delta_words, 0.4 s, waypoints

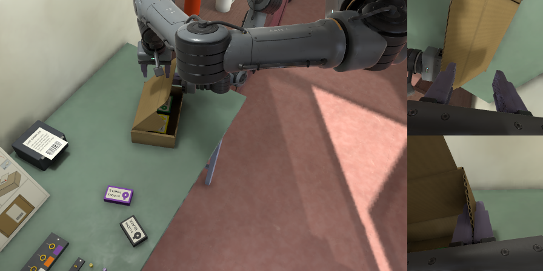R -47 930 892, -99 12 12, 12 1 99, 6. L -63 794 783, 3 98 19, -100 4 -3, 58. Base. Camera 1830, 9 82 57, 99 -11 0

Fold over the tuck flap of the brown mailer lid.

R right 0 tipaway 0 close 6 L right 7 down 12 away 43 tipnear 3 cw 7 tipright 3 B500500500
